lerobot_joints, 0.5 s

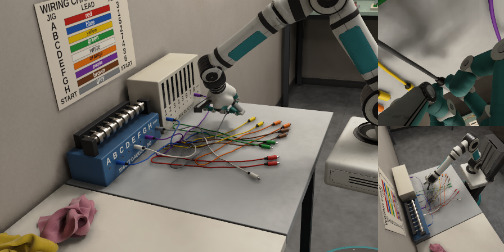R joints -14 22 105 -37 63 119, 572 -7 44, 5 -54 -84, 8 -83 55, 19, tips 0 28 100, 26 -8 108, 11 6 141, -11 5 141, -26 -9 108. Torso joints 544. Camera -70 1227 666, 50 -75 -43, -85 -52 -8
{"j1.pos": -14.4, "j2.pos": 22.5, "j3.pos": 105.3, "j4.pos": -37.0, "j5.pos": 63.5, "j6.pos": 119.4, "grip.pos": 12, "thumb_x.pos": 0.0, "thumb_y.pos": 27.9, "thumb_z.pos": 99.8, "index_x.pos": 25.5, "index_y.pos": -7.9, "index_z.pos": 108.2, "middle_x.pos": 11.0, "middle_y.pos": 5.7, "middle_z.pos": 141.0, "ring_x.pos": -10.9, "ring_y.pos": 4.7, "ring_z.pos": 140.5, "little_x.pos": -26.2, "little_y.pos": -8.7, "little_z.pos": 108.3, "t1.pos": 543.7}

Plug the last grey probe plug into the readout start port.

{"j1.pos": -7.0, "j2.pos": 23.0, "j3.pos": 102.7, "j4.pos": -45.7, "j5.pos": 58.9, "j6.pos": 110.0, "grip.pos": 3, "thumb_x.pos": 0.0, "thumb_y.pos": 27.9, "thumb_z.pos": 99.9, "index_x.pos": 25.7, "index_y.pos": -7.9, "index_z.pos": 108.3, "middle_x.pos": -5.8, "middle_y.pos": 2.4, "middle_z.pos": 132.5, "ring_x.pos": 6.0, "ring_y.pos": 2.7, "ring_z.pos": 132.6, "little_x.pos": -26.0, "little_y.pos": -8.6, "little_z.pos": 108.8, "t1.pos": 543.7}
